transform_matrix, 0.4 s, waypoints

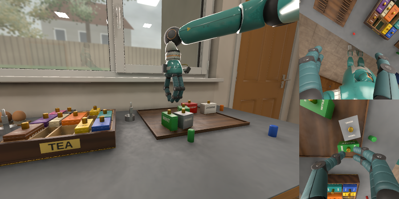R 414 -457 137, -3 2 -100, -92 39 3, 18, tips 0 -18 145, 12 17 146, -12 17 147. L 486 145 416, 0 0 -100, 0 -100 0, 126, tips 0 75 145, 12 -74 147, -12 -74 147. Base. Head -46 9. Camera 165 -67 205, 69 -71 -16, -72 -70 0
right matrix: -0.393 -0.919 -0.026 0.414 -0.920 0.392 0.021 -0.457 -0.010 0.032 -0.999 0.137; gripper: 0.018; thumb: 0.000 -0.018 0.145; index: 0.012 0.017 0.146; middle: -0.012 0.017 0.147
left matrix: 1.000 0.001 -0.002 0.486 0.001 -1.000 0.000 0.145 -0.002 0.000 -1.000 0.416; gripper: 0.126; thumb: 0.000 0.075 0.145; index: 0.012 -0.074 0.147; middle: -0.012 -0.074 0.147
base: 0.000 0.000 0.000
head: -0.801 0.161

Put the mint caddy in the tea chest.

right matrix: -0.385 -0.922 -0.027 0.420 -0.923 0.385 0.020 -0.450 -0.008 0.033 -0.999 0.110; thumb: 0.000 -0.018 0.146; index: 0.012 0.018 0.147; middle: -0.012 0.018 0.147
